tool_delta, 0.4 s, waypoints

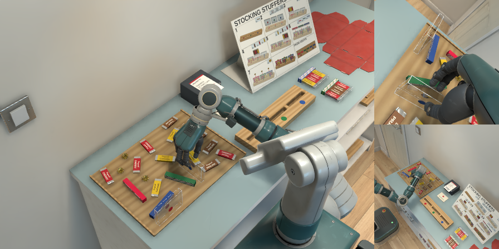R -6 1066 855, 1 100 0, -70 1 -72, 26, tips 15 26 125, 24 68 125, 6 67 125, -10 40 67, -21 39 60. Base. Camera 1149, -1 73 69, 100 2 0

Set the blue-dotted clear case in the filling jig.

R500500506500500501501t500500500i500500500m500500500r499500500l501500500
